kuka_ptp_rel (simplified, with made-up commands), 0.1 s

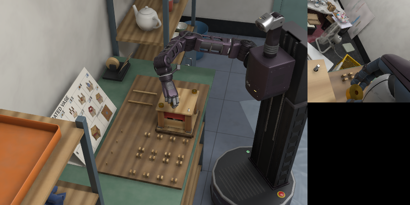R joints 103 29 -92 74 126 -70 -45, 540 -23 231, 0 1 -100, 3 100 1, 19, tips 12 23 104, 20 54 105, 5 55 105, -8 36 47, -18 35 42. Torso joints 614. Base. Camera 1088 1230 1468, -25 -70 -67, -93 37 -4

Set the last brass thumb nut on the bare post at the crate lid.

PTP_REL {A1 0.98, A2 -0.33, A3 -1.11, A4 1.69, A5 3.07, A6 -1.65, A7 -4.63}
GRIP(4.4)
